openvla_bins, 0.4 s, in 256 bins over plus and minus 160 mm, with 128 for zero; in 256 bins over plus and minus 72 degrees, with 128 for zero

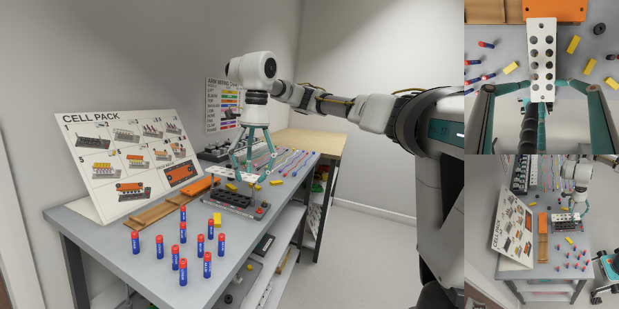R 50 63 598, -6 97 25, 86 -7 50, 55, tips 0 -33 199, 32 19 199, -27 16 199. Base. Camera 325, 5 -96 -27

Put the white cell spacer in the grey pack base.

128 133 129 128 128 129 58 128 128 128 128 128 128 128 128 128 128 128 128
